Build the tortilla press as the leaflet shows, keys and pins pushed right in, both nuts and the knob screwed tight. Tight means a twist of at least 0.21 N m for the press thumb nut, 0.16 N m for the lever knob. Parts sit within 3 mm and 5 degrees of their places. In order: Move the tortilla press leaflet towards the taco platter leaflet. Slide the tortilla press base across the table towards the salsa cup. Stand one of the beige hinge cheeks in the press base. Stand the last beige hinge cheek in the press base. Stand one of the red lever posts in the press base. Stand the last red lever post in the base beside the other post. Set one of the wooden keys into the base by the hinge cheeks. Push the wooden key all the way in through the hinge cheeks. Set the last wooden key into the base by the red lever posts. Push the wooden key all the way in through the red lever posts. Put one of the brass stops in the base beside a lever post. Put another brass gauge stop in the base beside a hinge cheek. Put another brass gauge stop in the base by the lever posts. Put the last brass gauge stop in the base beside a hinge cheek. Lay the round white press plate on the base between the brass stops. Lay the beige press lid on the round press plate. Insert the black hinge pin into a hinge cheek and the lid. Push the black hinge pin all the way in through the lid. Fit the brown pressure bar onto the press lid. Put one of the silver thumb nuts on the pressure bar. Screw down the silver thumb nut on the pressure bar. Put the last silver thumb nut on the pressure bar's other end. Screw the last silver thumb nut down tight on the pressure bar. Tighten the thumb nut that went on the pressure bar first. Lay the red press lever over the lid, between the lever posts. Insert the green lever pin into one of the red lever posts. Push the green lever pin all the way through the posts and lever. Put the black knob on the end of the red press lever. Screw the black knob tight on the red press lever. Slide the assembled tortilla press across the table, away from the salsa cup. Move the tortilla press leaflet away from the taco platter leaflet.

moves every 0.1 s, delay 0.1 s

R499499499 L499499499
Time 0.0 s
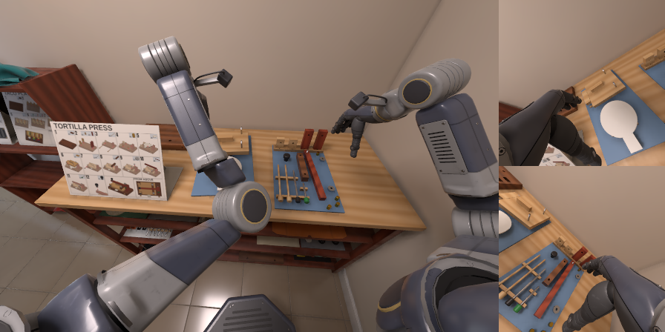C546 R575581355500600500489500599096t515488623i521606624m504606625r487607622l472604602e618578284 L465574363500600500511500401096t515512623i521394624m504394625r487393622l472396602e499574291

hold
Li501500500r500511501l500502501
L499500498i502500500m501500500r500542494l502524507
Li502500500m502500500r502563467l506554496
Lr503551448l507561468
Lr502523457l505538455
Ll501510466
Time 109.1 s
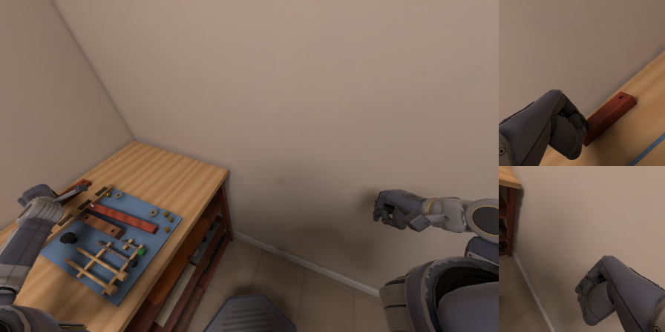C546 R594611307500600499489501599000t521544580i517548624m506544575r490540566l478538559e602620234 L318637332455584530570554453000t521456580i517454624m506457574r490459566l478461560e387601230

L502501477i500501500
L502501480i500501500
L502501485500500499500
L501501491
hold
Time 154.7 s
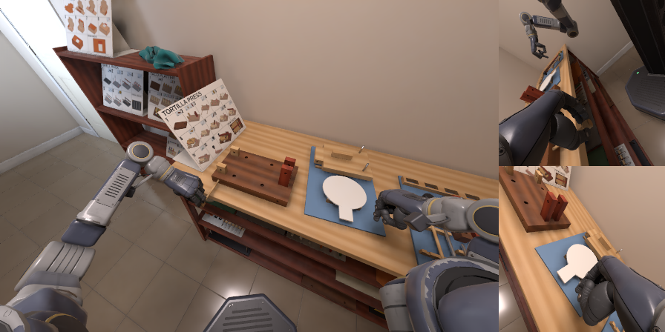C546 R594611307500600499489501599000t521544580i517548624m506544575r490540566l478538559e602620234 L452633328519598510408514536014t515468624i524439625m506439625r490460566l478461559e399607266

L501518503
L508513518
L511504526
L512500529
L513499529
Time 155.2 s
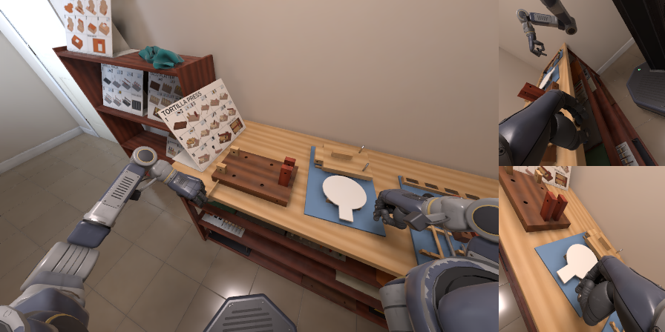C546 R594611307500600499489501599000t521544580i517548624m506544575r490540566l478538559e602619234 L455638337519598510408514537014t515468624i524439625m506439625r490460566l478461559e403605273

L513499529501500500500
L513499528e513484526
L511499525
L509499521
L506500514
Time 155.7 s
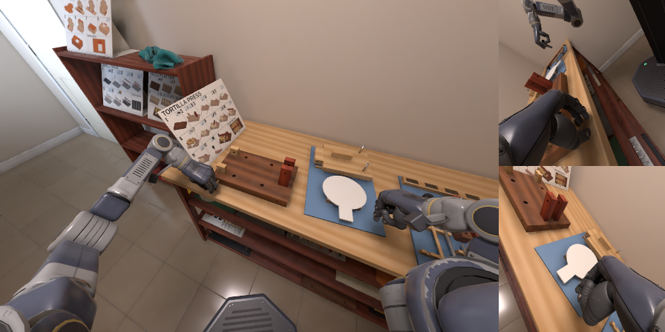C546 R594611307500600499489501599000t521544580i517548624m506544575r490540566l478538559e602620234 L461638352519598510408514537014t515468624i524439625m506439625r490460566l478461559e410598287

L503500508
L501499503
L500499500
hold
hold
L498492496
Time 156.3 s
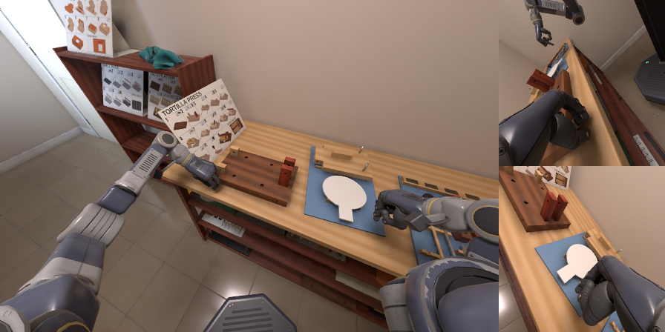C546 R594611307500600499489501599000t521544580i517548624m506544575r490540566l478538559e602620234 L462638354519598510408514537014t515468624i524439625m506439626r490460566l478461559e412597289

L496484491t500501500i500499500m500498499
L493479484
L490478478i500499500m500498500
L488478474
L488479474e483500484
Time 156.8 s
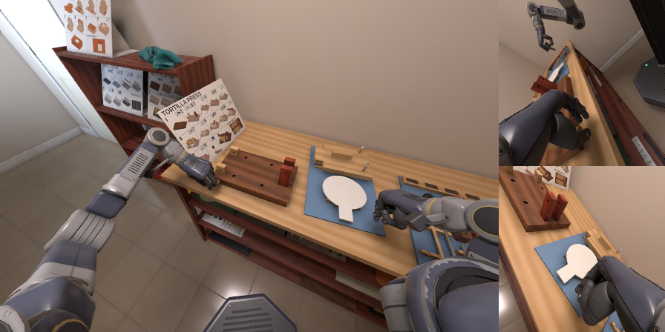C546 R594611307500600499489501599000t521544580i517548624m506544575r490540566l478538559e602620234 L459629347519598511408514537016t514469624i524438625m506437625r490460566l478461559e405598282

L490483479
L493488485m500501500
L497494492
hold
hold
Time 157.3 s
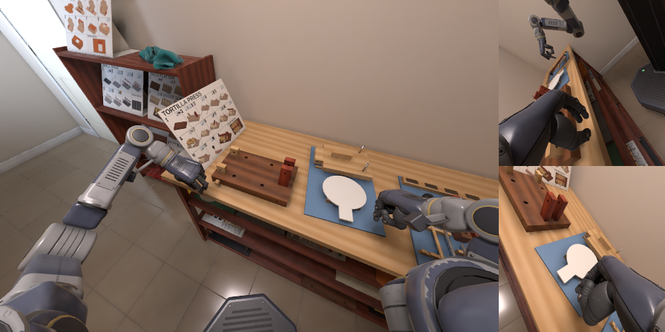C546 R594611307500600499489501599000t521544580i517548624m506544575r490540566l478538559e602620234 L455622339519598511408514537016t514469624i524438626m506437625r490460566l478461559e401598278

L500500499 B500499499
B498494494
B496485485
B493473473
B489463462
